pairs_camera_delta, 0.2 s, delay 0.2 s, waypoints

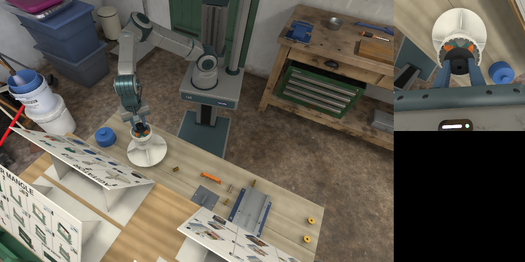R -245 -24 927, -1 59 81, -90 34 -27, 31. Camera 956, 2 -59 -81

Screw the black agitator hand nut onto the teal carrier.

position x=+0 y=+1 z=-1 rotation rx=-0.7 ry=+28.3 rz=+38.5 grip=-31
